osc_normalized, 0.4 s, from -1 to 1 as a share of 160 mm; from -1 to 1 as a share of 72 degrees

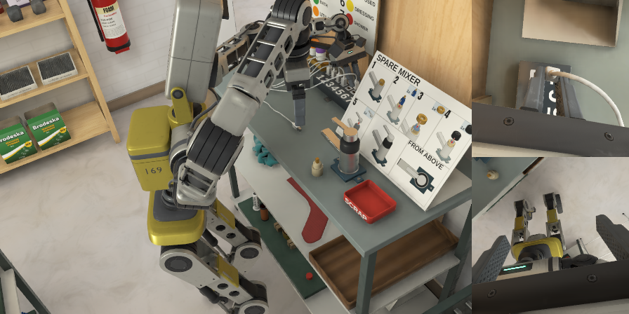R 301 -163 460, 0 0 -100, 0 -100 0, 110. L 573 369 107, 20 -46 -86, -95 -31 -5, 15. Base. Camera 203 -975 1085, -4 73 -68, 99 -5 -12

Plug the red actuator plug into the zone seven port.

[0.000, 0.000, 0.000, 0.000, 0.000, 0.000, -1.00, 0.091, 0.053, -0.116, -0.017, 0.031, 0.058, 1.00, 0.000, 0.000, 0.000]
